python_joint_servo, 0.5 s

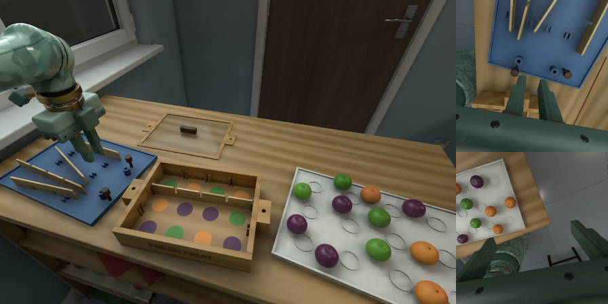R joints 137 52 -100 76 -131 143 148, 542 -384 303, 0 0 -100, 0 -100 0, 110. L joints 78 93 -56 115 135 -119 -19, 397 470 131, 0 -1 -100, 99 14 0, 19. Torso joints 215. Base. Head 26 41. Camera 198 37 455, 68 33 -66, 44 -90 0
right.servo_j([2.383, 0.915, -1.737, 1.330, -2.284, 2.504, 2.590])
right.gripper.move(0.110)
left.servo_j([1.357, 1.620, -0.975, 2.004, 2.356, -2.075, -0.330])
left.gripper.move(0.019)
torso.move(0.215)
base.move(0.000, 0.000, 0.000)
head.move(0.455, 0.718)

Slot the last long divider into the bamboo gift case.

left.servo_j([1.339, 1.787, -1.048, 1.740, 2.322, -1.956, -0.868])
